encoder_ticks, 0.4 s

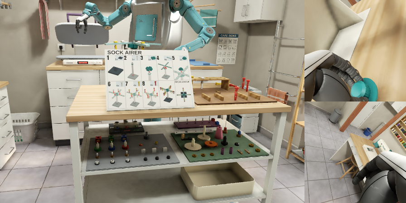R joints -15 64 30 128 60 -77 23, 377 -421 1235, 5 0 -100, 100 0 5, 27, tips 15 18 124, 15 76 125, 6 44 75. L joints -5 48 -18 92 25 -39 32, 394 409 929, 0 0 -100, -99 -11 0, 25, tips 15 -27 124, 24 -67 125, 7 -68 125. Torso joints 538. Base. Camera 1550 1126 1208, -78 -57 -27, -59 80 2
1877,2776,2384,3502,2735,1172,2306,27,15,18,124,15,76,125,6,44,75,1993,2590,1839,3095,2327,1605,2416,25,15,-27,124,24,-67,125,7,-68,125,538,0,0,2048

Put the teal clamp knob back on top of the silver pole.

1876,2776,2382,3501,2733,1174,2306,27,15,17,124,15,76,125,6,44,75,1979,2627,1918,3339,2298,1347,2560,10,16,-45,120,23,-58,123,6,-59,122,538,0,0,2048
